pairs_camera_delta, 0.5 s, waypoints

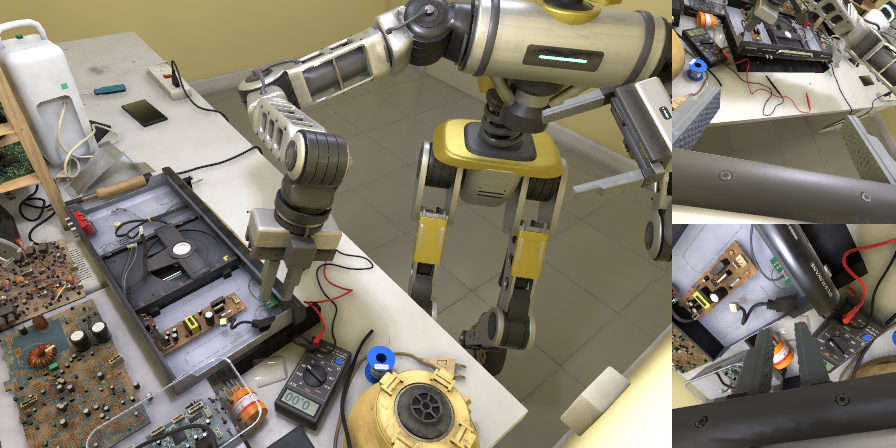R -83 92 613, -29 81 51, 90 6 43, 21. L 300 -95 568, -92 26 29, -11 -89 45, 110. Camera 610, 5 -74 -67

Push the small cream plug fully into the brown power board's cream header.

R: position x=-44 y=-1 z=+8 rotation rx=+5.5 ry=-31.0 rz=-11.3 | L: position x=+0 y=+0 z=+0
